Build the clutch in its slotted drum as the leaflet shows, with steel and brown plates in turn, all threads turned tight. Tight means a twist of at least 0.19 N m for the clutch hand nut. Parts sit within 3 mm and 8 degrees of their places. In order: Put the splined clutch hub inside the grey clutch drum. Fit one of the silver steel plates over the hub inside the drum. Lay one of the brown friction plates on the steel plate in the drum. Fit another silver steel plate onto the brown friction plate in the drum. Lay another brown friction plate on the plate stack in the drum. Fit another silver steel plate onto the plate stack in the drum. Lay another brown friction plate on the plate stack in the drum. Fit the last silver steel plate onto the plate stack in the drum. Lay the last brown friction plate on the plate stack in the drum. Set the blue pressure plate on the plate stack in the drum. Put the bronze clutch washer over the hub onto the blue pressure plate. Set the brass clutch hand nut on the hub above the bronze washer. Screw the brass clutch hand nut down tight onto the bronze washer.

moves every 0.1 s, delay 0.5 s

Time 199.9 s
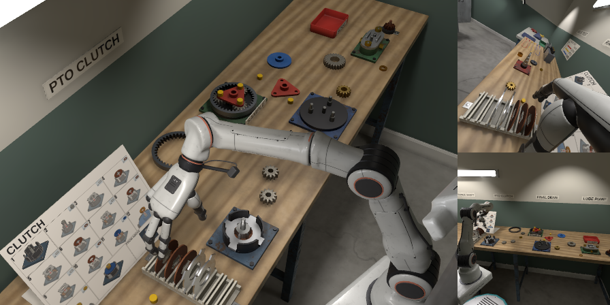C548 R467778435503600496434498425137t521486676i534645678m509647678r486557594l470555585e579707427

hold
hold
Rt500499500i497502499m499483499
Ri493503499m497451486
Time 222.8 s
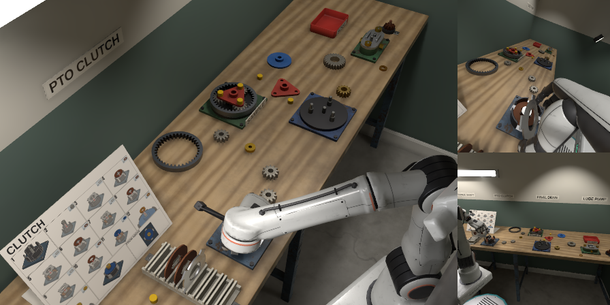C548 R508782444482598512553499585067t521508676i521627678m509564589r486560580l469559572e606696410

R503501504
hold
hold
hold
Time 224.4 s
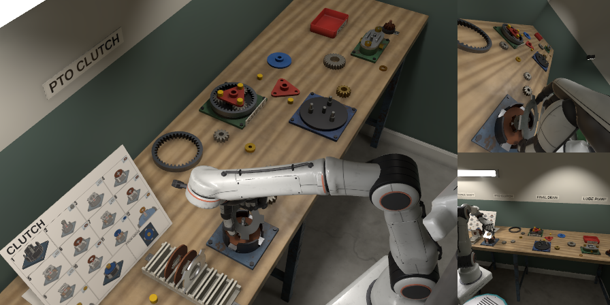C548 R512786457515599492554499584067t521508676i521627678m509564589r486560580l469559572e588701415

R500505501
R501500500
hold
hold
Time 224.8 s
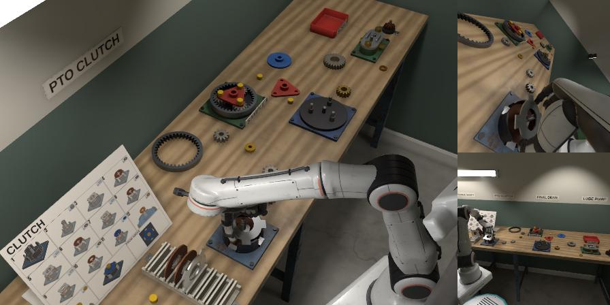C548 R512794457515599492554498584067t521508676i521627678m509564589r486560580l469559572e586702416

Rt501507500i500493500
Rt500502500i500498500
Rt500499500i500501500
R501497500t500499500i500501500
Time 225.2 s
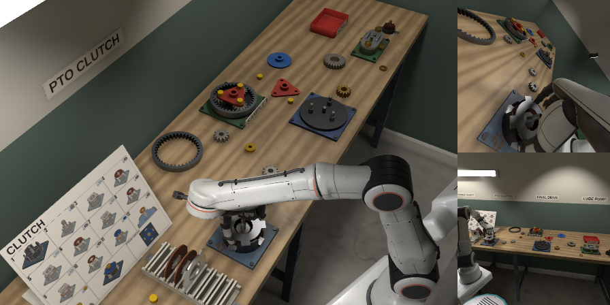C548 R512798457516598491554499584067t521508676i521627678m509564589r486560580l469559572e585702416

R501492500500499500500t500498500i500502500
R501487500500497501500t500498500i500502500
R502488500501490503500t500493500i500506500m500499502r500499502l500499502
R503493500501483505500t500488500i500511500m500499508r500496504
R503495499502478506500t500486500i500510500m500497511r500498509l501497507
R503495499502475507500m500498510r500499506l501499504
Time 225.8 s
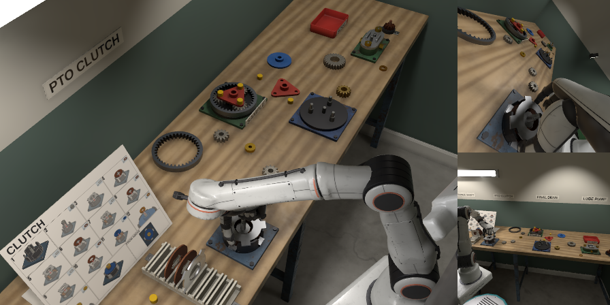C548 R512797457515598491554499584069t521506676i521629678m509564589r486560580l469559572e585702416

R503495499502474508500t500494500i500504499m500500508r500500505l501498507
R503495500501477508500t500497500m500501505r500500503l501499506
R503496500501482506500r500500503
R502497501501486505500r500500503
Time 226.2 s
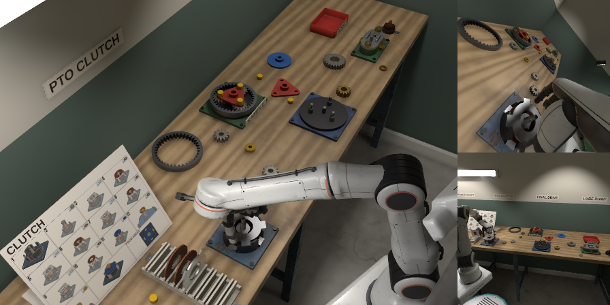C548 R512794457513599494541500591079t521499676i521636678m509563592r486559581l469559574e592700414

R502498500501492503500m500500501r500500503l500500501
Rr500500503
hold
hold
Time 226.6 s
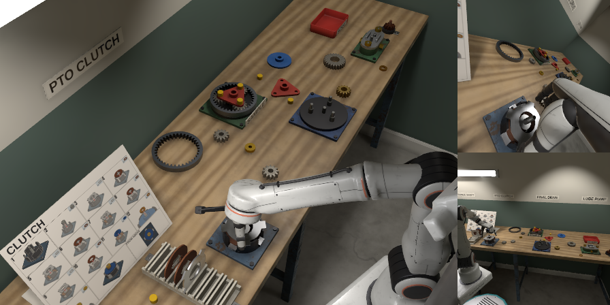C548 R512792457504600500505500600094t521488676i521644677m509562604r486557589l469556581e610696412

hold
hold
Ri502501500m500500506
Rt500499499i506502500m499504528
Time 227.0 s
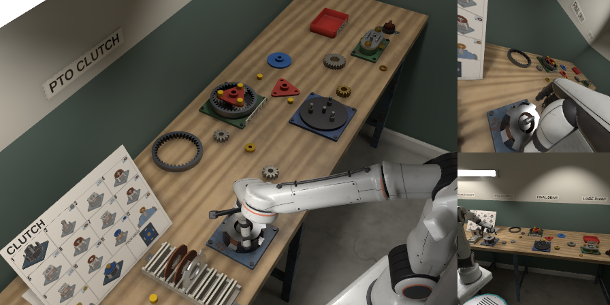C548 R512792457500600501491499600094t521488676i521644677m509562605r486557593l469556584e617695411

Rt500497499i509504500m498533559
Ri509504500m499567563
Ri507502500m501580542
Rt500499500
Rm502527501
hold
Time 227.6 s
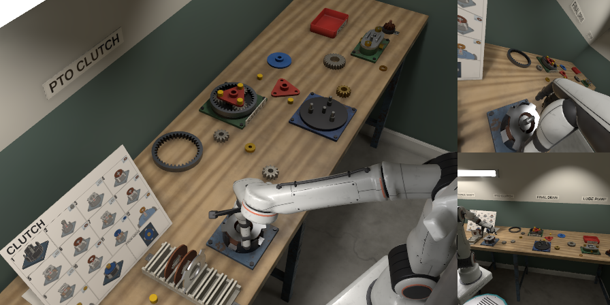C548 R512792457500600501491499600094t521488676i523645677m509561614r486557594l469556584e617695411

hold
R501507501t500503501i500497501m500498500
R501515501500501501500t500505502i500499501m500499500
R502517500t500509502i500497501m500497500r500500497l501500497
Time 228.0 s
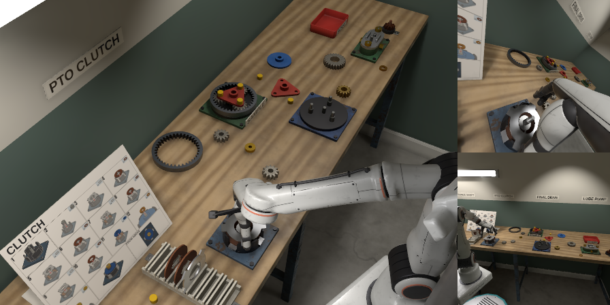C548 R512792457500600501491499600137t521485675i533648677m508641679r486557594l469556584e617695411

R501512500t500501500i500499500m500500499r500500501l501500501
R501506500m500499500r500500501
Rt500498500l500500502
R501500500t500498500i501504499
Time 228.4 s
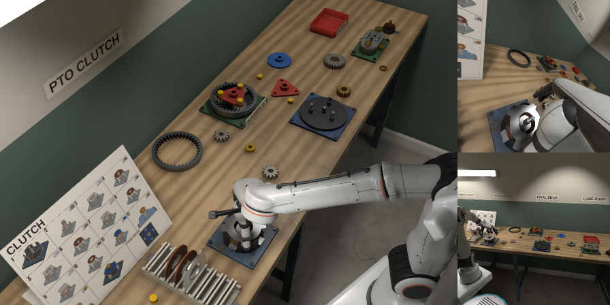C548 R512793457499600501491499600137t521485675i533648677m509648678r486557594l469556584e617695411

R501500500
Ri501506498
Ri500501499
hold
